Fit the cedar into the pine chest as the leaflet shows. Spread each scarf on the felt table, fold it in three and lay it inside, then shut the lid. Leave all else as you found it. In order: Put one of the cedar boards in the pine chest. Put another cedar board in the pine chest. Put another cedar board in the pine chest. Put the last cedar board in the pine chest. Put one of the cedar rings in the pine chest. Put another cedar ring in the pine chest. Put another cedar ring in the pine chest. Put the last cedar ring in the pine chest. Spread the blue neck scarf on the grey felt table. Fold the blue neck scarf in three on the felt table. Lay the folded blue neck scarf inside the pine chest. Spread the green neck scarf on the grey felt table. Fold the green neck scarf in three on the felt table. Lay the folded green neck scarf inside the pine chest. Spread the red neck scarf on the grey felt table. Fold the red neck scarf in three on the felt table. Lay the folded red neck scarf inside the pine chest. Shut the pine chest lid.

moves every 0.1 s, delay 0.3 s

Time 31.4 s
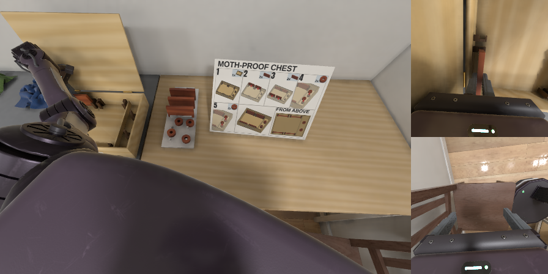C561 R633668157500600500400500504110e558624203 L354648381501600506496506400018e414591311 E527561

L501494501503500500500
L500490502505500500478
L500493502506500500500
L501497502506500500500
L501499501504500500500
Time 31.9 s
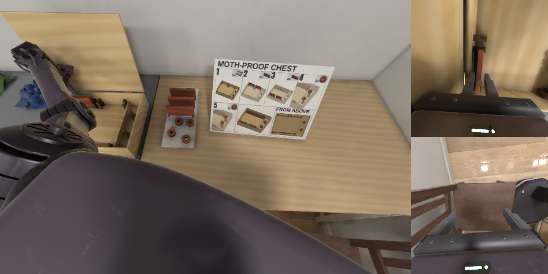C561 R633668157500600500400500504110e558624203 L354647381501600508496508400022e414592310 E527561

hold
L500502499
L500504499
L500503499
L500503499
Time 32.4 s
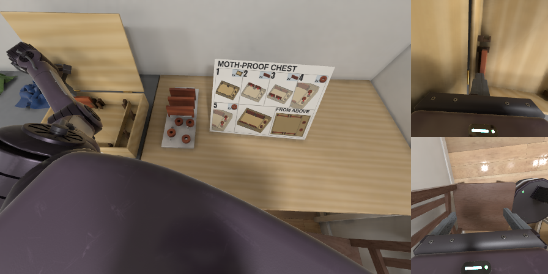C561 R633668157500600500400500504110e557624203 L354646383501599516496516401000e417594310 E527561

L501503498
L501503498
L501505499
L501506499
L501508498
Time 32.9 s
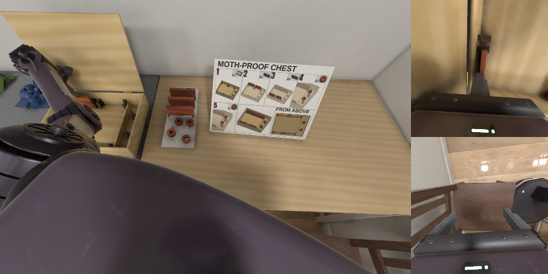C561 R633668157500600500400500504110e557624203 L353648383501599516496516401000e416594310 E527561

L501509498
hold
hold
L501505498498500499500
L501501498497500499519
L501498497
